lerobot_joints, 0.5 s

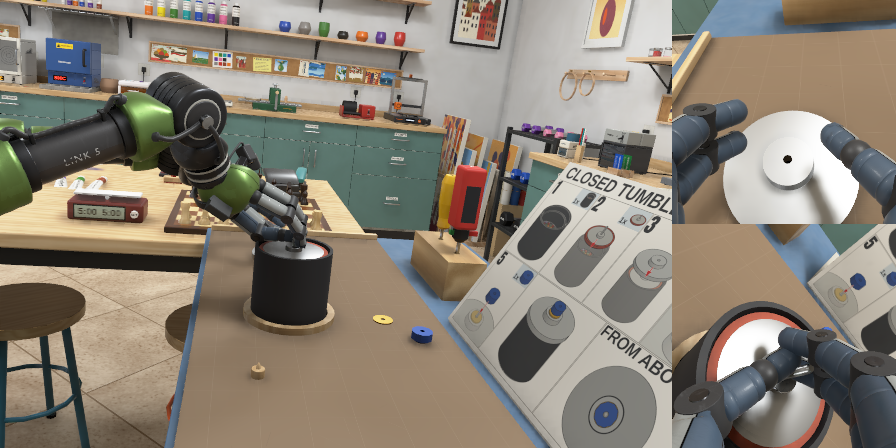R joints -26 0 109 12 -78 54, 570 -8 126, 84 1 -55, 43 -63 65, 0, tips 0 2 142, 12 5 146, -12 9 147. L joints 12 -6 99 54 -61 32, 606 230 74, 88 4 -48, -6 -98 -20, 48, tips 0 33 146, 12 -32 146, -12 -32 146. Torso joints 670. Camera 385 -754 354, 30 92 -26, 95 -28 11
{"right_j1.pos": -26.5, "right_j2.pos": -0.2, "right_j3.pos": 109.3, "right_j4.pos": 12.1, "right_j5.pos": -78.0, "right_j6.pos": 53.6, "right_grip.pos": 0, "right_thumb_x.pos": 0.0, "right_thumb_y.pos": 2.1, "right_thumb_z.pos": 142.0, "right_index_x.pos": 11.5, "right_index_y.pos": 5.2, "right_index_z.pos": 146.1, "right_middle_x.pos": -11.5, "right_middle_y.pos": 8.6, "right_middle_z.pos": 147.2, "left_j1.pos": 11.5, "left_j2.pos": -6.1, "left_j3.pos": 98.9, "left_j4.pos": 53.9, "left_j5.pos": -61.4, "left_j6.pos": 32.1, "left_grip.pos": 38, "left_thumb_x.pos": 0.0, "left_thumb_y.pos": 33.1, "left_thumb_z.pos": 145.7, "left_index_x.pos": 11.5, "left_index_y.pos": -31.8, "left_index_z.pos": 146.4, "left_middle_x.pos": -11.5, "left_middle_y.pos": -31.8, "left_middle_z.pos": 146.4, "t1.pos": 669.7}

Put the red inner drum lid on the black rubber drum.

{"right_j1.pos": -26.9, "right_j2.pos": -0.5, "right_j3.pos": 111.1, "right_j4.pos": 10.7, "right_j5.pos": -79.4, "right_j6.pos": 54.3, "right_grip.pos": 0, "right_thumb_x.pos": 0.0, "right_thumb_y.pos": 2.8, "right_thumb_z.pos": 140.9, "right_index_x.pos": 11.5, "right_index_y.pos": -2.6, "right_index_z.pos": 142.7, "right_middle_x.pos": -11.5, "right_middle_y.pos": -1.9, "right_middle_z.pos": 143.0, "left_j1.pos": 11.6, "left_j2.pos": -6.2, "left_j3.pos": 99.3, "left_j4.pos": 53.9, "left_j5.pos": -61.5, "left_j6.pos": 32.2, "left_grip.pos": 38, "left_thumb_x.pos": 0.0, "left_thumb_y.pos": 33.3, "left_thumb_z.pos": 145.7, "left_index_x.pos": 11.5, "left_index_y.pos": -31.7, "left_index_z.pos": 146.6, "left_middle_x.pos": -11.5, "left_middle_y.pos": -31.7, "left_middle_z.pos": 146.6, "t1.pos": 669.0}
